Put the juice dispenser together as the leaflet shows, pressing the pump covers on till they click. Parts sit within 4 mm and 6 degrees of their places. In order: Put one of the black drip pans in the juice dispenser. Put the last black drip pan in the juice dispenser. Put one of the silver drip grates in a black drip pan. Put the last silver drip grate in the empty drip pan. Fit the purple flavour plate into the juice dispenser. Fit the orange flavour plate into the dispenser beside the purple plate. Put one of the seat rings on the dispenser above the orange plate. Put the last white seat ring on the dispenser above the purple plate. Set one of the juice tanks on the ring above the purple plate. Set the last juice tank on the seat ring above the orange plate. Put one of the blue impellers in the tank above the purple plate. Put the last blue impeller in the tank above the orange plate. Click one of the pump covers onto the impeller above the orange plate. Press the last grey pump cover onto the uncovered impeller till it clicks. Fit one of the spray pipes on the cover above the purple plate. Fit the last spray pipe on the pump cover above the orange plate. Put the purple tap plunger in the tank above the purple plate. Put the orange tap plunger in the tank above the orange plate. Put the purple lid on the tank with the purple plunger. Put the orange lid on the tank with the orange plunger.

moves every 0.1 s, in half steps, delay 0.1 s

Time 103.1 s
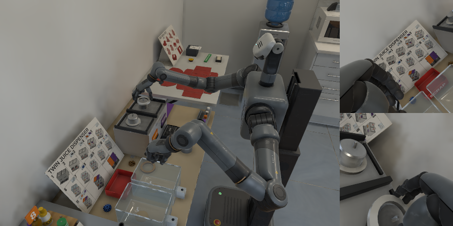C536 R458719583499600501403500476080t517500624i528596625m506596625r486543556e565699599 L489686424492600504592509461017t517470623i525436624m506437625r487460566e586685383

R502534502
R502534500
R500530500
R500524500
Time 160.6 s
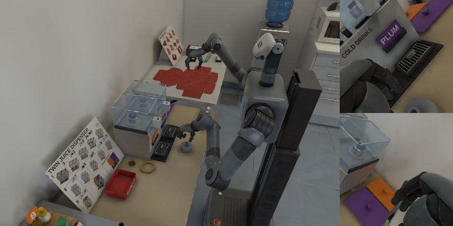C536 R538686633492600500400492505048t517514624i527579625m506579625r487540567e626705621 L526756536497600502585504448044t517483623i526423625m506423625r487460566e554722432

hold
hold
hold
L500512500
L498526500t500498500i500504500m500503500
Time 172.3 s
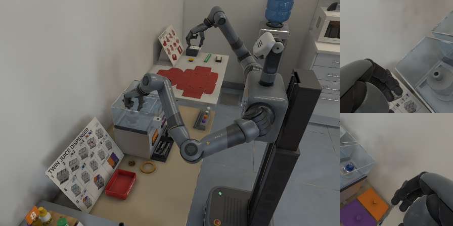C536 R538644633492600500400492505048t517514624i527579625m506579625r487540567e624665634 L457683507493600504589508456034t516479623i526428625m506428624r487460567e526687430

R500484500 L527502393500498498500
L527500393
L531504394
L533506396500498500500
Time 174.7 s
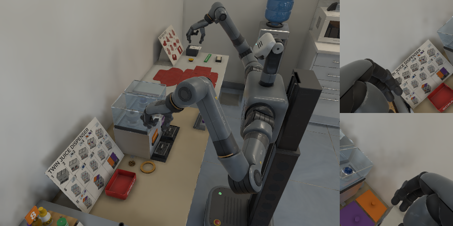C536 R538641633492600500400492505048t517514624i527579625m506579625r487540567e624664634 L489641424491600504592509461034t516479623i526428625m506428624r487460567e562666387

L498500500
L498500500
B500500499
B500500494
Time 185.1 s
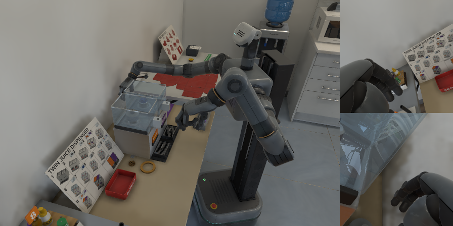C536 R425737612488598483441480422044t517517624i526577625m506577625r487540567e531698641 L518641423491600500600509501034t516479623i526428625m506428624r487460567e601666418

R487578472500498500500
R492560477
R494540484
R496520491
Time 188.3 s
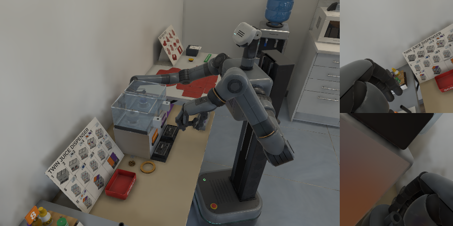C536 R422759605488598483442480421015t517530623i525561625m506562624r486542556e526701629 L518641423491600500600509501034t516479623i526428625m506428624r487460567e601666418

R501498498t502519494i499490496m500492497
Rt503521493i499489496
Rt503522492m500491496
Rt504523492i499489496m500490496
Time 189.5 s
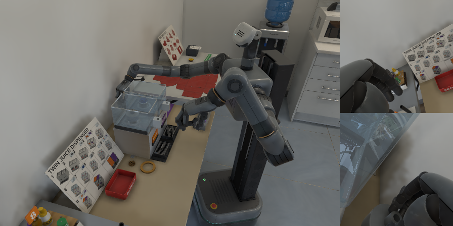C536 R420733608488598484439480423014t517530623i525560625m506561624r486542556e527696637 L518641423491600500600509501034t516479623i526428625m506428624r487460567e601666418

R497390503500502500500
R500390500500504500500
R505390497t503521493m500491497
R510390492501504498500
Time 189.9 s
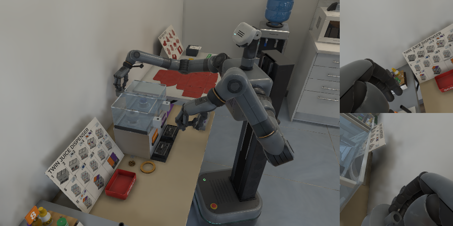C536 R420706608488598485437481425014t517530623i525560625m506561624r486542556e524686641 L518641423491600500600509501034t516479623i526428625m506428624r487460567e601666418

R514392485
R520394479500502500500e495460511
R531402469500502500500t503519493m500492496
R546412461500504500500
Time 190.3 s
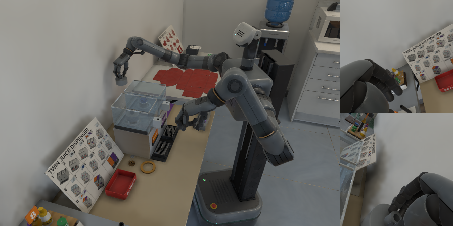C536 R425683604488598486435481426014t517530623i525560625m506561624r486542556e523678643 L518641423491600500600509501034t516479623i526428625m506428624r487460567e601666418

R561432452
R573458443499502498500
R583490439499502498500t503523492i499488496m500491496
R585518444501504498500t503524492
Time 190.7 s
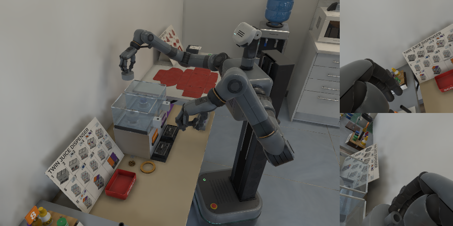C536 R438673593488598486434481428014t517530623i525560624m506561624r486542556e526678646 L518641423491600500600509501034t516479623i526428625m506428624r487460567e601666418

R582546456501506498500m500490496
R572570470499506498500i499487495
R554584484499506498500t503521492i499488495m500491496
R535588493501504498500t503519494i499489496m500491497
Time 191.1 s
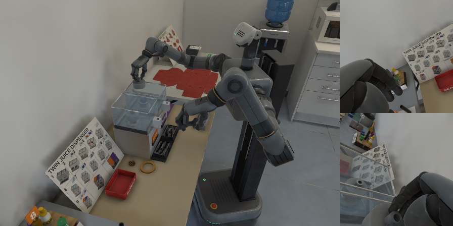C536 R456687584488598486430482431014t516531623i525560624m506562624r486542556e540689654 L519641423491600500600509501034t516479623i526428625m506428624r487460567e601666418

R520578495501502498500t503518494m500492497
R507558496t503519494
R501536496t503518494i499490497
R500514500
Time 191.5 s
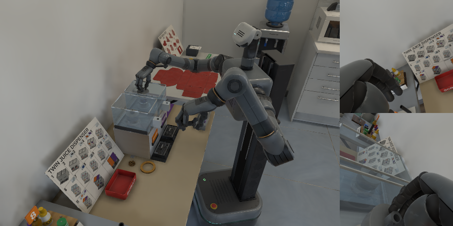C536 R459699583489598487429483432014t516530623i525561624m506562624r486542556e545694656 L518641423491600500600509501034t516479623i526428625m506428624r487460567e601666418

hold
hold
Rm500493497
R500504500t502517495
R498514499
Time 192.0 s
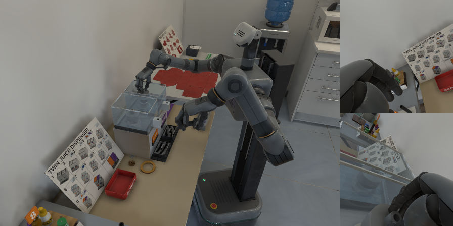C536 R459700584489598487429483432014t517530623i525561625m506562624r486542556e546695656 L518641423491600500600509501034t516479623i526428625m506428624r487460567e601666418

R500522500
R500522500
R500524500
R500528500
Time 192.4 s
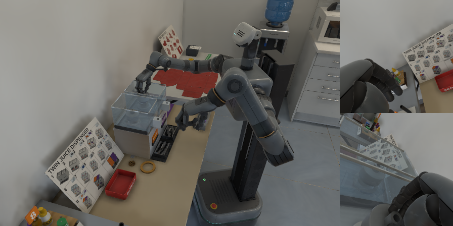C536 R458705583489598487429483432015t516530623i525560625m506562624r486542556e547697655 L518641423491600500600509501034t516479623i526428625m506428624r487460567e601666418

R500528500
R500522500
R502514501
R502506501
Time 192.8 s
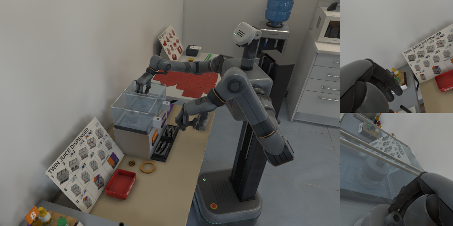C536 R458710583489598487429483432014t516530623i525561625m506562624r486542556e549698655 L518641423491600500600509501034t516479623i526428625m506428624r487460567e601666418

hold
hold
R500510500
R500516500
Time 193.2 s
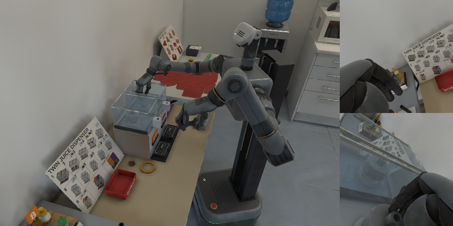C536 R459710583488598487429482432014t516530623i525561625m506562624r486542556e549698655 L519641423491600500600509501034t516479623i526428625m506428624r487460567e601666418

R500522500t503518494m500492497
R500528500t504520493i499489496
R500534500t504521493i499488496m500490496
R498538499t503522492i499487495m500489495
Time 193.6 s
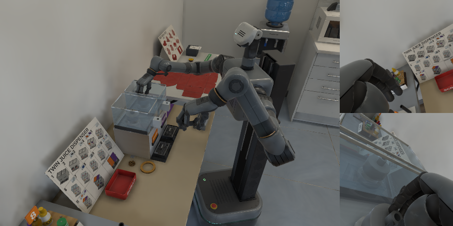C536 R459711584487598486429481432014t516531623i525561625m506562624r486542556e550699655 L519641423490600500600510501034t516479623i526428625m506428624r487460567e601666418

R496538499
Rt503522492
L492502500
hold
R499534498
R499526498
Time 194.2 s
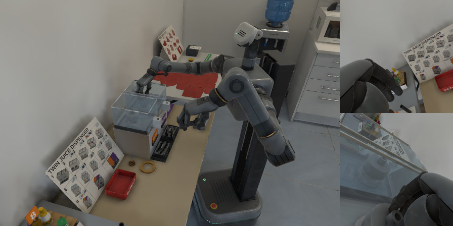C536 R459711584487598487429481432014t516532622i525561624m506562624r486542556e550699655 L520641423490600500600510501034t516479623i526428625m506428624r487460567e601666418

R498516499
R498508499
R499500498
R500498500
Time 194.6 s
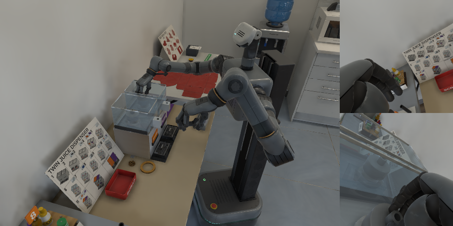C536 R459711583489598487429483432014t516531622i525561624m506562624r486542556e549699655 L519641423491600500600509501034t516479623i526428625m506428624r487460567e601666418

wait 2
L500500500
Rt503520493i499489496m500490496r500501500
R500494500t502512497i499492498m500494498
R500490500t501508498i500494499m500496499
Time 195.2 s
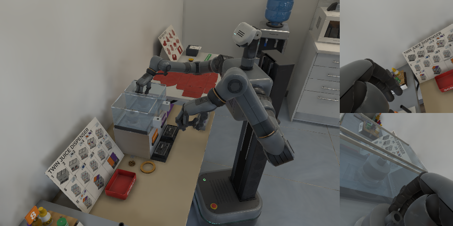C536 R459711583489598487429483432014t516531623i525561624m506562624r486543556e549698655 L518641423491600500600509501034t516479623i526428625m506428624r487460567e601666418

Rt501507499i500495499m500496499
Rt501507499m500497499
Rt501506499i500497499m500498499
Rt501505499r500499501
Rt501503499i500498499m500499499
R502494501t500501500i500499500m500499500
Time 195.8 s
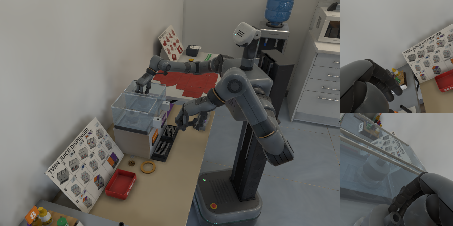C536 R458710583489598487429483432017t517529624i525562625m506563625r486543557e549698655 L518641423491600500600509501034t516479623i526428625m506428624r487460567e601666418

R502492501t499500500i500500499m500501500r500501499
Rt500499500i500501500
Rt500498500i500502500m500502500
Rt500497500i500502500m500502500
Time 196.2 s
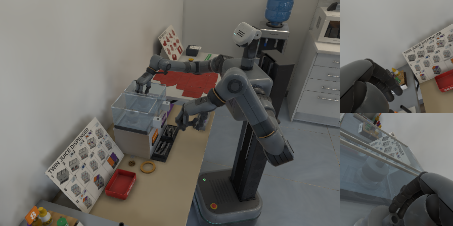C536 R459709583489598487429482432019t516528624i525563625m506564625r486543556e549698655 L518641423491600500600509501034t516479623i526428625m506428624r487460567e601666418

R500502500t500495500i501506500m500505500r500499502
Rt500494500i501509500m500507500r500499505
Rt501496500i501507500r500499505
Rr500499505
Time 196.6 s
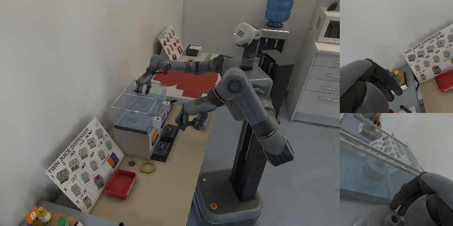C536 R459709583489598487429483432033t516522624i526571625m506571625r487542560e549698655 L518641423491600500600509501034t516479623i526428625m506428624r487460567e601666418

R500502500r500499505
Rr500499504
Rr500499503
Rr500499502
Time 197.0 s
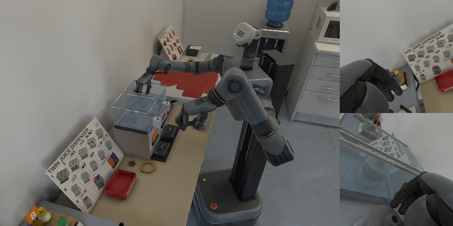C536 R458709583489598487429483432035t517521624i526572625m506572625r487541565e549698655 L518641423491600500600509501034t516479623i526428625m506428624r487460567e601666418

hold
R500494500
R500480500
R500472500
R500470500
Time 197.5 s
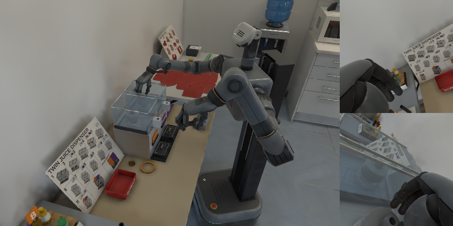C536 R458706583489598487429483432035t517521624i526572625m506572625r487540566e548697655 L518641423491600500600509501034t516479623i526428625m506428624r487460567e601666418

R500476500
R500488500
hold
hold
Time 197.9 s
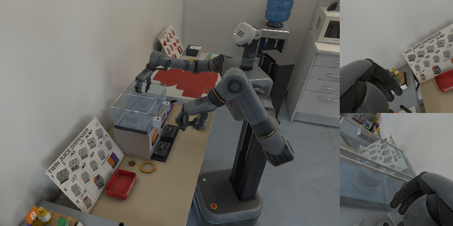C536 R458703583489598487429483432035t517521624i526572625m506572625r487540566e546695656 L518641423491600500600509501034t516479623i526428625m506428624r487460567e601666418

L500498500
R502492501e500492500 L500492500e500492500
R502480501e500478500 L500480500e500480500
R500466500e500464500 L502466501e500466500
R500454500e498456499 L502454501e500456500
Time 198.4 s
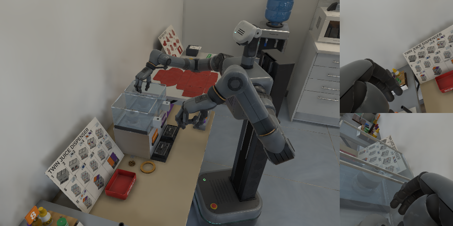C536 R458698583489598487429483432035t517521624i526572625m506572625r487540566e546691656 L518636423491600500600509501034t516479623i526428625m506428624r487460567e601662418

R500446500e496452501 L499446502e498446499
R500452500e498456501 L499452502e500452500
R500460500e500460500 L500458500e500460500
R500462500e501462498 L500460500e500462500
